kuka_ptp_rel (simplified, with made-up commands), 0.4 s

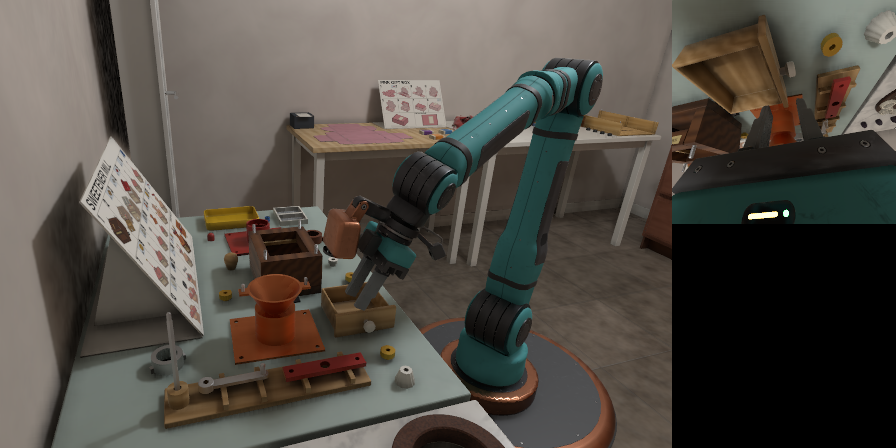R joints -14 -16 124 -16 48 34, 566 82 79, 46 -9 -88, 20 98 0, 34. Base. Camera 957 650 506, -47 -79 -39, -87 50 4

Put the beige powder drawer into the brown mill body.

PTP_REL {A1 0.27, A2 0.35, A3 1.14, A4 -0.24, A5 -1.49, A6 0.24}
